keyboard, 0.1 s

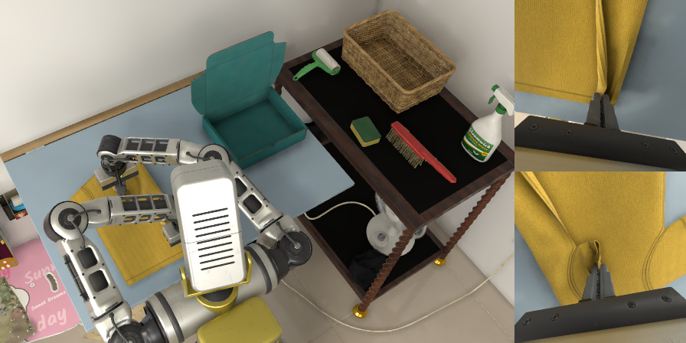R -309 1435 892, 0 100 0, -84 0 -55, 3. L -105 1436 724, 0 100 0, 84 0 54, 4. Base. Camera 1460, 6 82 56, 100 -7 0

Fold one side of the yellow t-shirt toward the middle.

R> x1 L> x3
